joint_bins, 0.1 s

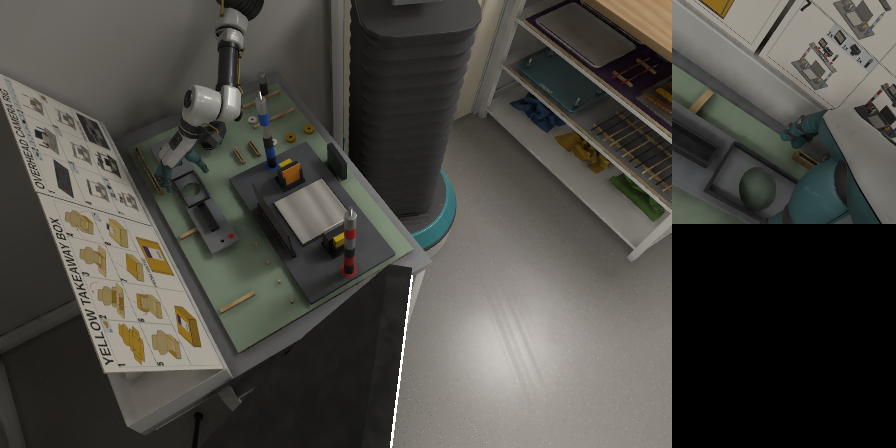R joints -15 57 82 22 -53 77, 339 -659 882, 4 2 -100, 43 -90 0, 90, tips 15 -6 125, 24 99 126, 6 99 125, -10 40 66, -22 39 59. Torso joints 447. Base. Camera 1185 -358 1948, -52 6 -85, 12 99 -1

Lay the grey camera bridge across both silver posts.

134 121 122 124 128 122 240 128 128 128 128 128 128 128 128 128 128 128 128 128 128 128 128 128 128 128
